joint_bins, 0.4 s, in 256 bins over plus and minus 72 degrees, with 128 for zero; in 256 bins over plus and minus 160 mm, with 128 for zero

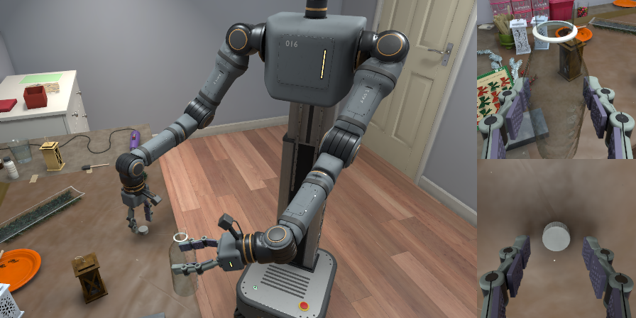R joints 11 28 71 27 -85 -94, 464 -418 44, -1 0 -100, 100 -9 0, 55. L joints 39 -12 37 71 -58 -96, 655 -111 211, 33 -91 -26, -94 -35 0, 56. Torso joints 812. Camera 1093 231 807, -78 -36 -52, -42 91 0

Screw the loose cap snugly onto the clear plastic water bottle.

129 126 122 126 132 126 132 128 128 128 128 128 128 127 128
